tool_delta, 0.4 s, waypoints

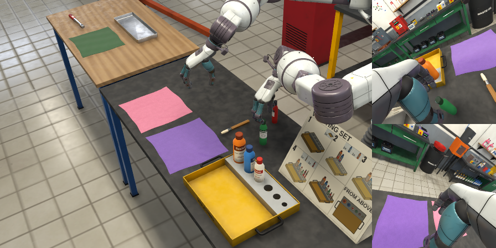R -33 988 1490, 5 100 2, -100 5 3, 69, tips 21 13 153, 30 102 155, 5 103 154. L 227 1123 1422, 0 100 0, 69 0 73, 60, tips 21 -18 153, 30 -98 155, 6 -98 155. Base. Camera 1288, -6 63 78, 100 9 0

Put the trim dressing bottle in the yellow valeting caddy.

R501500500500500500501t500500500i500500500m500500500 L501500506500500500499t500500500i500501500m500500500 B500500500
